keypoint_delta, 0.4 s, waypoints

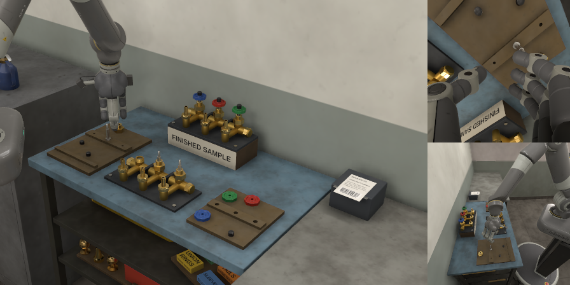R -298 794 1612, -2 99 13, -17 -13 98, 38, tips 0 -31 176, 30 29 178, 0 30 178, -30 29 177. Base. Camera 917, 1 48 88, 100 -2 0

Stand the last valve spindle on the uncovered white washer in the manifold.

R472511541503500498490498504t500500500i500500500m500500500r500500500 B500500500
